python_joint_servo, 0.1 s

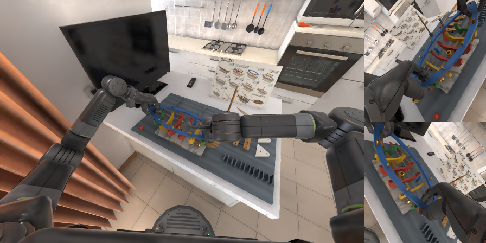R joints 84 36 -90 131 46 -94 93, 389 -84 1056, 2 -1 -100, 100 0 2, 11, tips 16 33 125, 24 59 126, 7 60 126, -10 43 56, -22 42 51. L joints 49 36 -31 94 68 -82 -19, 523 181 1055, 3 -2 -100, -60 80 -4, 12, tips 15 -33 124, 24 -60 125, 6 -60 125, -10 -43 56, -22 -42 51. Torso joints 397. Base. Head 3 47. Camera 72 5 1488, 68 3 -73, 5 -100 0
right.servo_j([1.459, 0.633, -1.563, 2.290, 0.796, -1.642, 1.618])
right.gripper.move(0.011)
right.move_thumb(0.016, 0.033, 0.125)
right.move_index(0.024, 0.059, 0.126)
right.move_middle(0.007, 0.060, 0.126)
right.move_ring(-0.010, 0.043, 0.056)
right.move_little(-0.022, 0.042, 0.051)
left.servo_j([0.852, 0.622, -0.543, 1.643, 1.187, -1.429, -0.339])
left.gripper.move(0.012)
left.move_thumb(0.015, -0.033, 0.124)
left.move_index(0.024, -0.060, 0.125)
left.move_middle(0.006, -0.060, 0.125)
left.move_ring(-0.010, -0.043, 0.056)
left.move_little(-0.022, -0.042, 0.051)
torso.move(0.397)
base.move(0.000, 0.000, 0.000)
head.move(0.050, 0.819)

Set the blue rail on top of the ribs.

right.servo_j([1.454, 0.630, -1.570, 2.292, 0.782, -1.642, 1.618])
right.gripper.move(0.000)
right.move_thumb(0.016, 0.045, 0.121)
right.move_index(0.023, 0.051, 0.123)
right.move_middle(0.006, 0.055, 0.124)
left.servo_j([0.847, 0.624, -0.543, 1.642, 1.187, -1.425, -0.343])
left.gripper.move(0.000)
left.move_thumb(0.016, -0.045, 0.121)
left.move_index(0.023, -0.054, 0.124)
left.move_middle(0.006, -0.055, 0.123)
left.move_ring(-0.011, -0.042, 0.057)
head.move(0.048, 0.818)
